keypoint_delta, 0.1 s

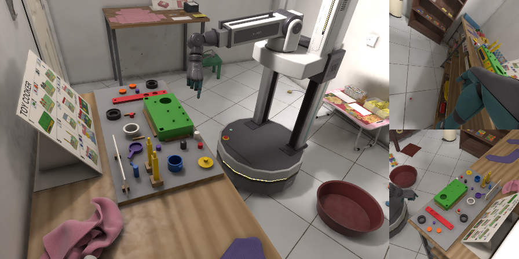R 40 638 1131, -1 100 0, 4 0 -100, 65, tips 15 -10 122, 16 103 119, 6 37 87, -9 32 78, -18 32 70. Base. Camera 1473, 2 61 79, 100 -4 0

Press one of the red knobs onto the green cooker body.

R500521500500500496500500505t500500499i500500500m500500500r500500499l501500500 B500500500
